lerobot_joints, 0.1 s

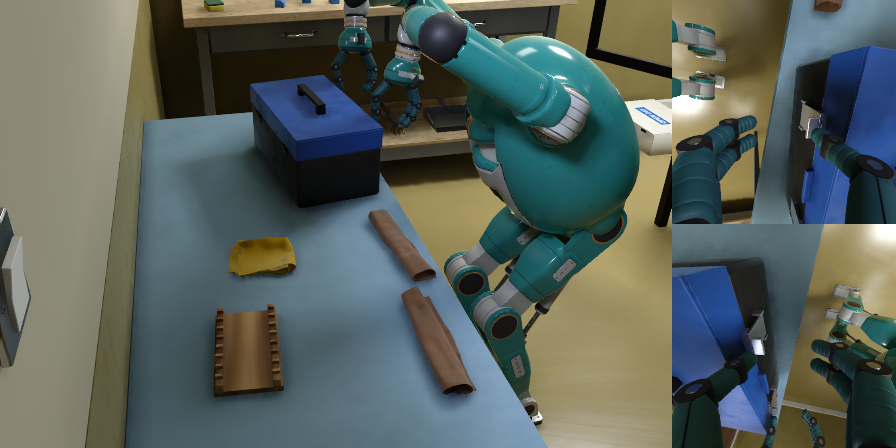R joints 135 114 -84 127 124 -79 -146, 397 -278 162, 12 36 -93, -98 -12 -17, 59, tips 0 -39 146, 12 38 147, -12 37 147. L joints 152 38 -83 115 -72 85 115, 367 -50 154, 24 4 -97, 96 12 25, 59, tips 0 39 146, 12 -38 147, -12 -38 147. Torso joints 336. Base. Camera 874 1449 788, -21 -84 -51, -97 24 0
{"right_j1.pos": 134.5, "right_j2.pos": 113.7, "right_j3.pos": -83.6, "right_j4.pos": 126.7, "right_j5.pos": 123.8, "right_j6.pos": -78.6, "right_j7.pos": -145.8, "right_grip.pos": 47, "right_thumb_x.pos": 0.0, "right_thumb_y.pos": -38.8, "right_thumb_z.pos": 145.5, "right_index_x.pos": 11.5, "right_index_y.pos": 37.9, "right_index_z.pos": 146.8, "right_middle_x.pos": -11.5, "right_middle_y.pos": 37.2, "right_middle_z.pos": 147.0, "left_j1.pos": 152.0, "left_j2.pos": 37.9, "left_j3.pos": -83.1, "left_j4.pos": 114.5, "left_j5.pos": -71.6, "left_j6.pos": 84.8, "left_j7.pos": 114.8, "left_grip.pos": 47, "left_thumb_x.pos": 0.0, "left_thumb_y.pos": 38.8, "left_thumb_z.pos": 145.5, "left_index_x.pos": 11.5, "left_index_y.pos": -37.8, "left_index_z.pos": 146.9, "left_middle_x.pos": -11.5, "left_middle_y.pos": -37.7, "left_middle_z.pos": 146.8, "t1.pos": 335.6, "forward.pos": 0.0, "left.pos": 0.0, "turn_left.pos": 0.0}

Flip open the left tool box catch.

{"right_j1.pos": 134.6, "right_j2.pos": 113.7, "right_j3.pos": -83.6, "right_j4.pos": 126.7, "right_j5.pos": 123.8, "right_j6.pos": -78.6, "right_j7.pos": -145.8, "right_grip.pos": 47, "right_thumb_x.pos": 0.0, "right_thumb_y.pos": -39.1, "right_thumb_z.pos": 145.5, "right_index_x.pos": 11.5, "right_index_y.pos": 37.5, "right_index_z.pos": 146.6, "right_middle_x.pos": -11.5, "right_middle_y.pos": 37.6, "right_middle_z.pos": 147.0, "left_j1.pos": 151.5, "left_j2.pos": 37.6, "left_j3.pos": -83.5, "left_j4.pos": 114.8, "left_j5.pos": -72.3, "left_j6.pos": 84.4, "left_j7.pos": 115.1, "left_grip.pos": 48, "left_thumb_x.pos": 0.0, "left_thumb_y.pos": 39.3, "left_thumb_z.pos": 145.5, "left_index_x.pos": 11.5, "left_index_y.pos": -37.5, "left_index_z.pos": 147.0, "left_middle_x.pos": -11.5, "left_middle_y.pos": -38.0, "left_middle_z.pos": 146.9, "t1.pos": 335.6, "forward.pos": 0.2, "left.pos": 0.2, "turn_left.pos": 0.0}
